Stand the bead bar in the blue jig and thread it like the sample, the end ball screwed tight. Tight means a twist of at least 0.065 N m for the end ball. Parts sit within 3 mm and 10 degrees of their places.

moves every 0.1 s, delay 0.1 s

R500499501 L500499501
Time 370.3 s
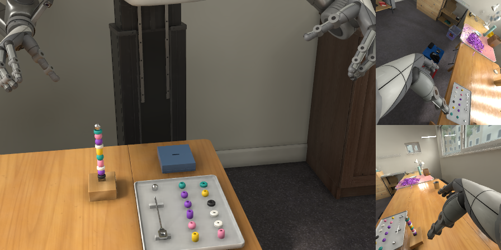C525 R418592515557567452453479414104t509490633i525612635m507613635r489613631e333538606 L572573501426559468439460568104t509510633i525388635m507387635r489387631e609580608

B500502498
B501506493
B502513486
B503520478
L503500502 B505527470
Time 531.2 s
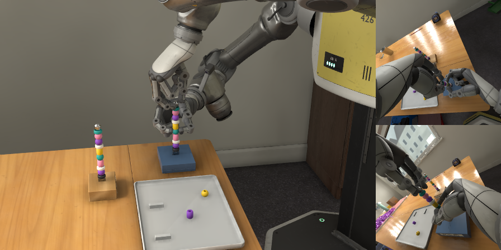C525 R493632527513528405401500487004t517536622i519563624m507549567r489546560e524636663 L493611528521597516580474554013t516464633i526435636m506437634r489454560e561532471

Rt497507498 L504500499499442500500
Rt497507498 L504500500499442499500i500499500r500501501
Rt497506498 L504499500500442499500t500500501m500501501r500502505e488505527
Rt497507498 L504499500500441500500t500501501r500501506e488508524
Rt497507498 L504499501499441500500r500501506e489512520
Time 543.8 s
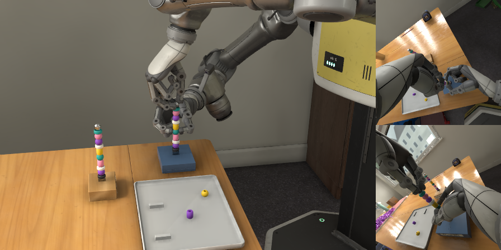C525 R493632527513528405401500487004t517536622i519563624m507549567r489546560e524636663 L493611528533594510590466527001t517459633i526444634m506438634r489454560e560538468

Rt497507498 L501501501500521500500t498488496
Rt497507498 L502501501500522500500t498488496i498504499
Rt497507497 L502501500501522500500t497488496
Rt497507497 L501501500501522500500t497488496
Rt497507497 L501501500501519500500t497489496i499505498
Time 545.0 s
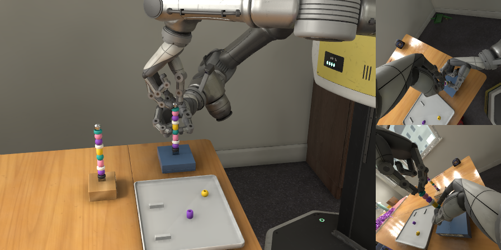C525 R493632527513528405401500487003t517537622i519564624m507549567r489546560e524636663 L492611528533594492591466478002t517459633i526444634m506438634r489454560e559545465

Rt497506498 Lt496489496m500504498
Rt497507497 Lt496493498i500498501m500506496
Rt497507497 Lt494506502i501482505m499515485r500500501
Rt497507497 Lt493526504i498464505m499517469r500501504
Rt497507498 Lt493541502i495454500m501515457r500502508
Rt497506498 Lt493542498i493465497m502502461r500502508
Rt497506498 Li495478495m501498477r500502507
Rt497507498 Lt498514496i495488496r500501504
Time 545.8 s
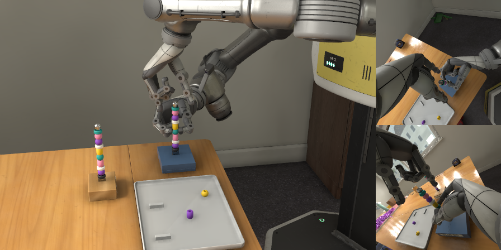C525 R493632527513528405401500487003t517537622i519563624m507549567r489546560e524636663 L492612528533594493591466478053t511496636i522400638m506454591r489456567e559545465

Rt497507498 Lm500500497
Rt497507498
Rt497507498 L502499500500497501500t501495501i499507501
Rt497507498 L502499499500491502500t501491501i499511501
Rt497507498 L502499499501483503500t502488501i500513501
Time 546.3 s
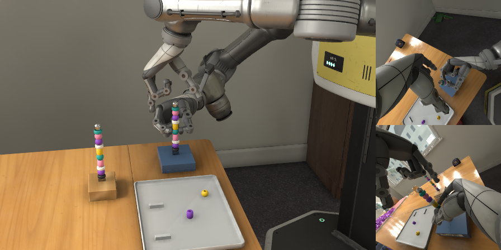C525 R493632527513528405401500487003t517537622i519563624m507549567r489546560e524636663 L492612528533594493592466480072t509509633i517389634m507453580r489457571e560545465

Rt497507498 L502499498501474504500t502489500i500512500
Rt497507498 L502499499500467505500t502489500i500511500e502478509
Rt497507498 L502499499498461505500t502490500i500511500
Rt497507498 L503499499497455506500t502489500i500511500
Rt497507498 L503499499496450507500t502489500i500511500
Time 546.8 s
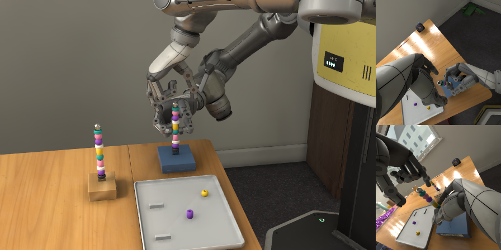C525 R493632527513528405401500487003t517537622i519563624m507549567r489546560e524636663 L493612528526596508593473525044t512492634i516409635m507453580r489457571e561536468

Rt497507497 L503499499495446506500t502489500i500511500
Rt497507497 L503499500494445505500t502491500i500511500
Rt497507498 L503500501492445504500t501493500i500511500
Rt497506498 L502500501491445502500t501493500i500505500
Rt497506498 L502499501491447501500t501492501i500504500
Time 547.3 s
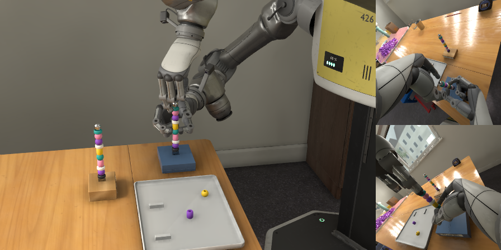C525 R493632527513528405401500487003t517537622i519563624m507549567r489546560e524636663 L493612528504599514536485592021t514477634i517426635m507453580r489457571e556529485

Rt497506498 L502500501492452499500t499500500i500503499
Rt497506498 L502500501493458498500t500495499i501510498m500500498r500499498
Rt497507498 L502500502495463498500t500499500i499501500m500499500r500499500
Rt497507498 L502500501496473499500i499498501m500500501
Rt497506498 L501500500498487499500t500493499i500503499m500500499r500500499
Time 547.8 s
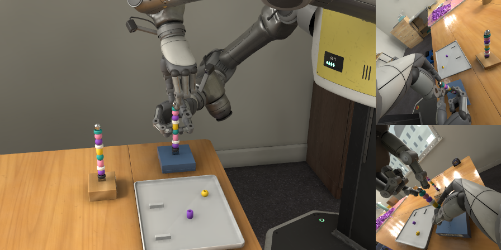C525 R493632527513528405401500487003t517537622i519563624m507549567r489546560e524636663 L493612528499600501451499587011t515470634i517433635m507453579r489456570e548540504

Rt497506498 Lt500499500i500499500m500500501r500501501
Rt497507498 Lt500499500
Rt497507498 L502499500m500500501
Rt497507498 Lt500498500i500502500
Rt497507498 Lt501496500i500503500
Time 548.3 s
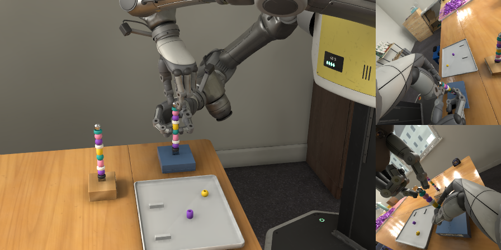C525 R493632527513528405401500487003t517537622i519563624m507549567r489546560e524636663 L493612528500600499446500584010t515468634i517431635m507453580r489457572e547541505

Rt497507498 L502499499t501495500i500504500
Rt497507498 Li500503500
Rt497507498 Lt500496500i500504500
Rt497507497 Lt500501500
Rt497507497 Lt500499500i500501500
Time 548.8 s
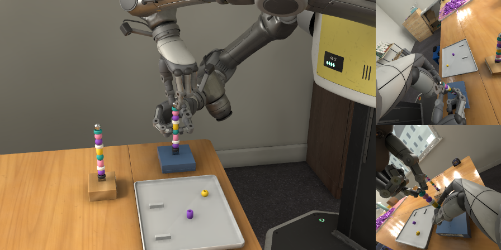C525 R493632527513528405401500487003t517537622i519563624m507549567r489546560e524636663 L493612528500600500446500584003t516464634i517436635m507453580r489457572e547541505

Rt497507498 Lt501487496i502511496m500500498r500499498
Rt497506498 Lt503475491i504521491m500500496r500500497
Rt497506498 Lt504468486i506528486r500500497
Rt497506498 Lt503469486m500500497r500500497
Rt497506498 Lt503469486i505528486m500500497r500500497
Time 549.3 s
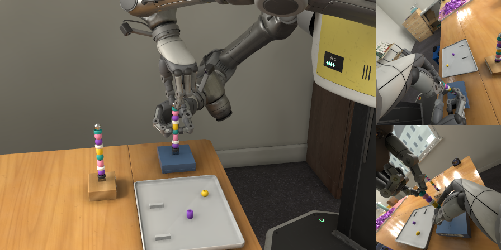C525 R493632527513528405401500487003t517537622i519563624m507549567r489546560e524636663 L493612528500600499446500584000t517461634i517438635m507453576r489457568e547541505

Rt497507498 Lt504470486m500500497r500500497
Rt497507498 Lt503470486m500500497r500500497
Rt497506498 Lt503470487m500500497r500499497
Rt497506498 Lt503470487i505529486m500500497r500499497
Rt497507498 L501499500500503500500t503470487m500500497r500499497
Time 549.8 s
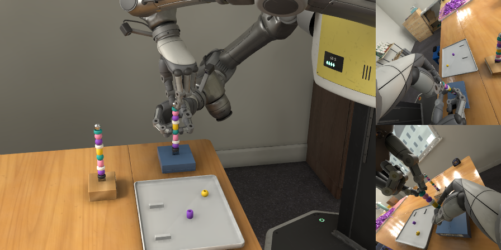C525 R493632527513528405401500487003t517537622i519563624m507549567r489546560e524636663 L493612528500600499446500584000t517461634i518438635m507453572r489456564e547541505

Rt497507498 L501499500500506500500t503470487m500500497
Rt497507498 L502499500500509501500t503470487m500499497r500499498
Rt497506498 L502499499500510501500t503470487
Rt497507498 L502498499500510500500t503470487r500498499
Rt497507497 L501499500500510500500t503470487
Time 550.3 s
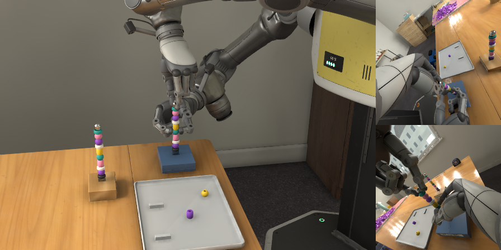C525 R493632527513528405401500487004t517536622i519563624m507549567r489546560e524636663 L493612528499600499457500590000t517461634i517438635m507452568r489455561e548538504

Rt497507497 L501499500500511500500t504470487
Rt497507497 L501499500500511500500t504470487
Rt497507498 L501499499500511500500t504470487
Rt497507498 L502499500501510500500t504470487
Rt497507498 L502499500500510500500t503470486
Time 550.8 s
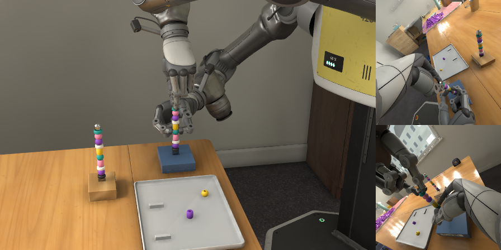C525 R493632527513528405401500487004t517536622i519563624m507549567r489546560e524636663 L493612528500600500477500597000t517461634i517438635m507451568r489453560e550535502

Rt497507497 L502499500500510500500t503474489i505526488e503493499
Rt497507497 L501499499500508500500t501482493i503519492m500500499r500500499
Rt497507497 L501499499500505501500t501488496i502513495
Rt497507497 Lt501484495i503516494
Rt497507498 Lt502481493i504519492
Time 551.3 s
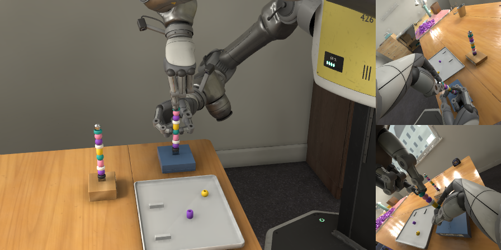C525 R493632527513528405401500487004t517536622i519563623m507549567r489546560e524636663 L493612528499600499488501599001t517462634i517438635m507451567r489453560e551532501

Rt497507498 Lt502483494i503516494
Rt497507498 Lt502480492i503519492
Rt497507498 Lt501490497i500509497
Rt497507498 L502499500501499500500t500501500i499499500
Rt497508497 Li499499500
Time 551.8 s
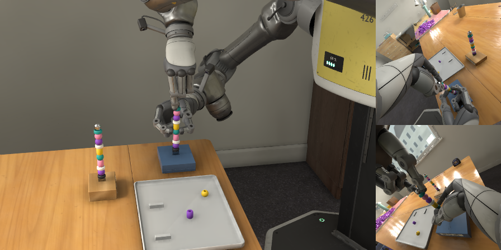C525 R493632527513528405401500487004t517536622i519563623m507549567r489546560e524636663 L493612528499600500487500599001t517462634i518438635m507452567r489453559e551532501

Rt497508497i501495498 L501499500500498500500t500501500i500499500
Rt497507497 L501499500500497500500t500501500i500499500
Rt497507498 L501499500500496500500i500499500
Rt497507498 L502499499500495500500t499504500i499495500
Rt497508498 L502499499500495500500t499504500
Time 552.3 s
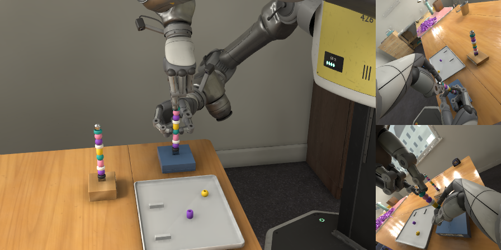C525 R493632527513528405401500487004t517536622i519563623m507549567r489546560e524636663 L493612528499600500483500598005t516464634i518435635m507452567r489453559e550533502

Rt497508497 L501499500500495500500i500497500
Rt497507497 L501499500500495500500m500500503r500502504
Rt497507497 L501499500500495500500i499500500m500501506r500502505
Rt497507498 L502499499500495500500i499499500m500499508r500501506
Rt497507498 L502499500500495500500m500503506r500501506
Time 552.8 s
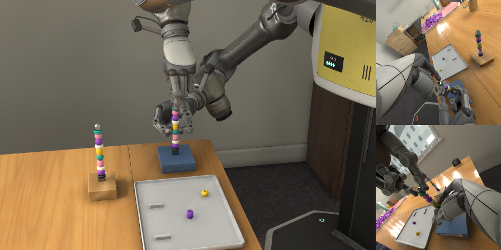C525 R493632527513528405401500487003t517536622i519563624m507549567r489546560e524636663 L493612528500600500473500596010t516468634i517431635m507452573r489455564e550535503

Rt497507498 L502499500500495500500m500502505r500501506
Rt497507498 L501499500500496500500m499501504r500501505
Rt497507498i501494497 L501499499500497500500m499500502
Rt497507498 L501499499500498500500m500500502
Rt497507498 Lm500499502
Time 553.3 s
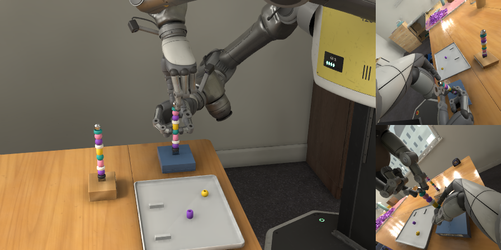C525 R493632527513528405401500487003t517536622i519563624m507549567r489546560e524636663 L493612528500600500467500594010t516468634i517430635m507454578r489456571e549536503

Rt497507498 Lm500499502
Rt497507498
Rt497507498
Rt497507498 L502499500t501497500i500503500
Rt497507497 L502500501t501496500i500504500
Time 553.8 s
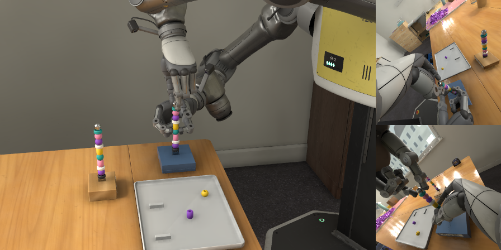C525 R493632527513528405401500487004t517536622i519563623m507549567r489546560e524636663 L493612528500600500466500594010t516468634i517430635m507453580r489456571e549536503

Rt497507497 Lt501496500i500504500
Rt497507498 Lt500496500i500504500
Rt497507498 Lt500496500i500504500
Rt497507498 Li500504500
Rt497507498 Lt500495498i501505498
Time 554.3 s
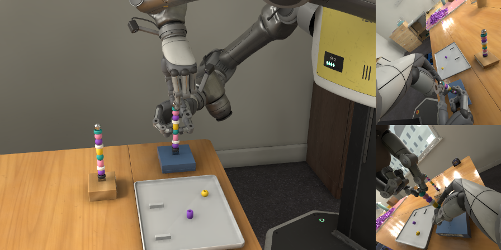C525 R493632527513528405401500487003t517536622i519563623m507549567r489546560e524636663 L493612528500600500466500594003t516463634i517435636m507453580r489456571e549536504

Rt497507498 Lt501484494i503517493m500500497r500500498
Rt497507498 Lt503472488i505527487r500500497
Rt497507498 Lt503469486i505529486m500500496r500500497
Rt497507498 Lt503470486m500500497r500500497
Rt497507498 Lt503470487m500500497r500500497
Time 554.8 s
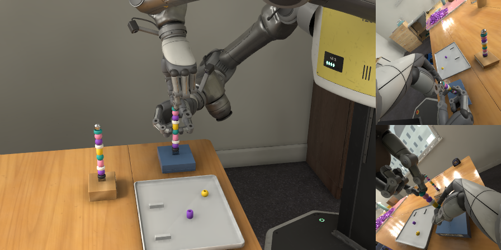C525 R493632527513528405401500487003t517536622i519563623m507549567r489546560e524636663 L493612528500600500466500594000t517461633i519438635m507453577r489456568e549536504

Rt497507497 Lt503471487i504529486m500500497r500500497
Rt497507497 Lt503471487m500500497r500500497
Rt497507498 Lt503471487m500500497r500499497
Rt497507498 L502498499500501501500t504470487m500500497r500499497
Rt497507498 L502498499500503501500t503470487m500500497r500499497
